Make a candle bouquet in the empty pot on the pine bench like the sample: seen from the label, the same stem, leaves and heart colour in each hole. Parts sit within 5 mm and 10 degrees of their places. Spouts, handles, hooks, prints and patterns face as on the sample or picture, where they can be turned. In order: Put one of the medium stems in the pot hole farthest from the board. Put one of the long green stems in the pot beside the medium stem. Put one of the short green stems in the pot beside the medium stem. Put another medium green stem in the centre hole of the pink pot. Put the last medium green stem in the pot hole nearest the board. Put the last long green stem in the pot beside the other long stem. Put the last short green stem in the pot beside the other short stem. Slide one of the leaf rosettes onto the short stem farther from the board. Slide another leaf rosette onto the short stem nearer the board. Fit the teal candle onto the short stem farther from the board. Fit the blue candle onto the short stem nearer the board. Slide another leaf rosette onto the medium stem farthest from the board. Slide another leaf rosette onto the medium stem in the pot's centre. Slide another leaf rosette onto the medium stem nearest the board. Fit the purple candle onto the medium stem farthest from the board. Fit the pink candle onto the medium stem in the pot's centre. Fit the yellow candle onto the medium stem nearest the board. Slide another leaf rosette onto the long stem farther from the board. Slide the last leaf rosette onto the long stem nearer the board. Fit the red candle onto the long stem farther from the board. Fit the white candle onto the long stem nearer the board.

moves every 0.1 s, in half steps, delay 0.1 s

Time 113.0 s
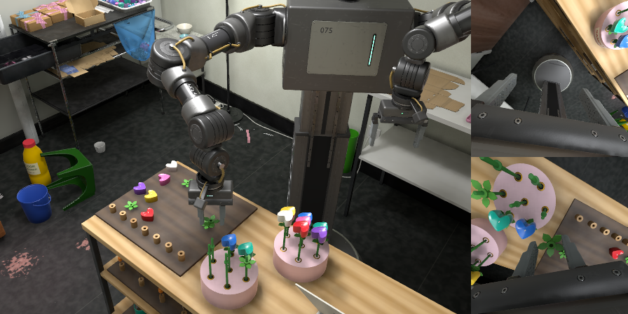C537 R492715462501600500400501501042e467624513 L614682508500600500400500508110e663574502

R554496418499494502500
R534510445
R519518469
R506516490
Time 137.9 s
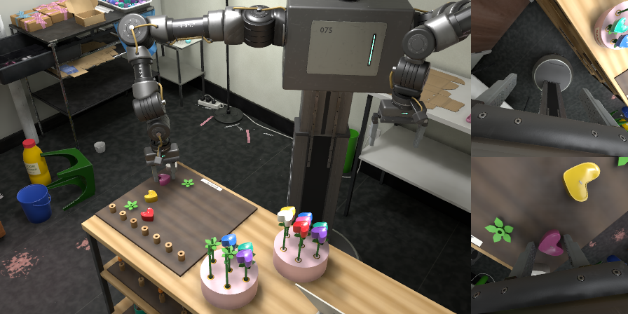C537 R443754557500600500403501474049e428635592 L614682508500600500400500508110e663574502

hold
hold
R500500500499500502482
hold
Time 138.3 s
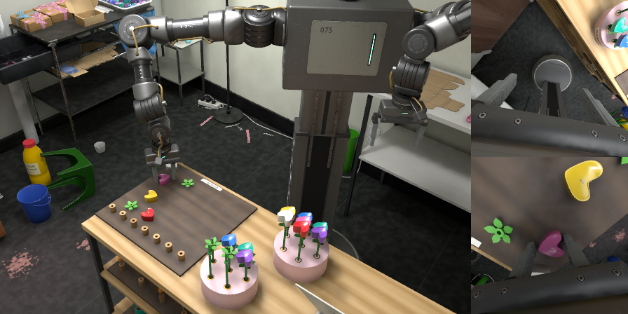C537 R443754558500600500403500474049e428635592 L614682508500600500400500508110e663574502

hold
hold
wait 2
R500482500
R504462495
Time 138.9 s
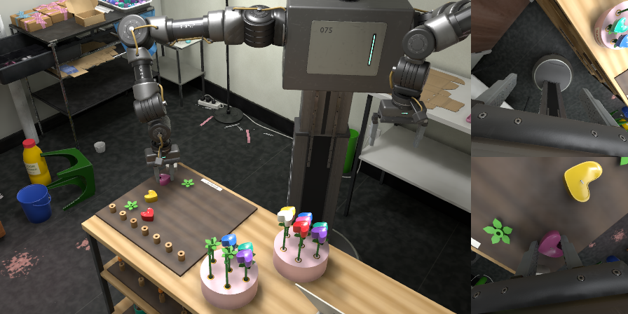C537 R443754558500600500403500474037e428634592 L614682508500600500400500508110e663574502

R514436475501496498500
R525422452501492498500
R539422421502486501500
R552432400502482501500
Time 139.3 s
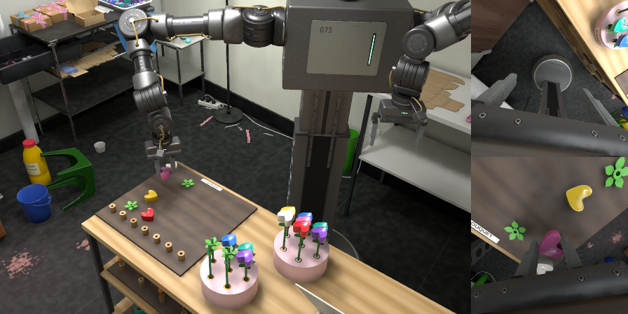C537 R448740550500600500405500470037e428632594 L614682508500600500400500508110e662574502

R560446384502478501500
R562458380500478500500
R563464378500478500500
R563464378500478500500
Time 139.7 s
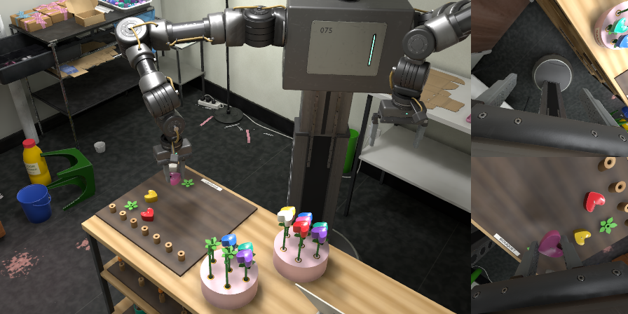C537 R459731527500600500410500456037e430633571 L614682508500600500400500508110e662574502

R564466381500476500500
R564466381500476500500
R563468378500476500500
R563466377498478499500e558476383
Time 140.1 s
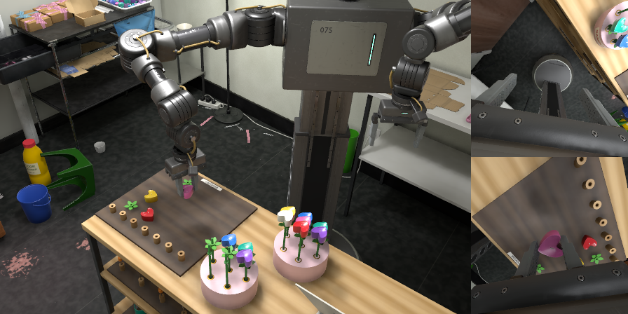C537 R472724504500600501418500442037e438632547 L614682508500600500400500508110e662574502

R562468380498478499500e565468388
R564466381498478499500e577458391 Le497498497
R563468383499476502500e588460395
R563466378499476502500
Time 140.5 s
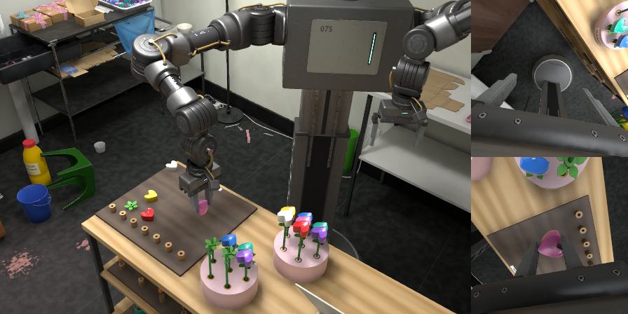C537 R484718480500600500428501430037e452625526 L614682508500600500400500508110e662574501

R562468380499478502500
R562474385500478500500
R555488399498480499500
R545498412498484499500
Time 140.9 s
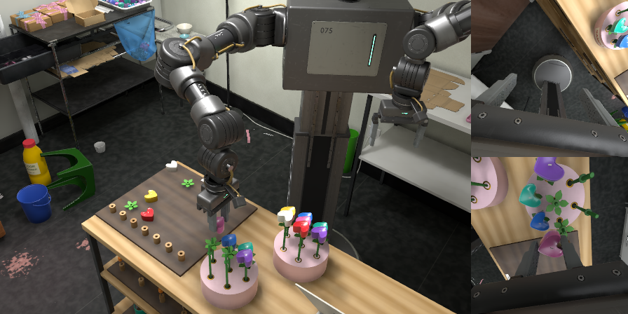C537 R496713458500600501440501420037e472622509 L614682508500600500400500508110e662574502

R529512443
R515518467500496500500
R504516489
R500506496498498499500
